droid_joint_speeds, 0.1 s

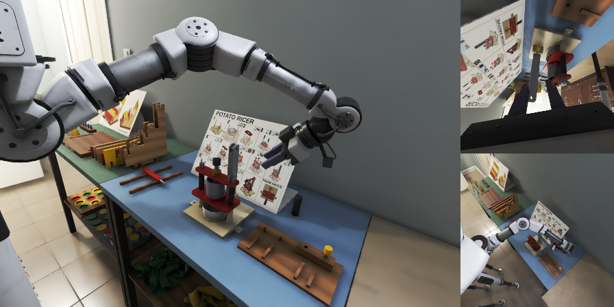R joints 24 117 127 75 -118 -111 -6, 623 -334 211, 9 71 -70, -96 -13 -26, 34. Torso joints 642. Base. Camera 66 -458 456, 85 37 -38, 42 -91 6

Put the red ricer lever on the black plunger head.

[-0.93, 0.23, -0.71, 0.78, 0.15, 0.07, -1.05, 0.68, -0.003, 0.000, 0.000, 0.00]
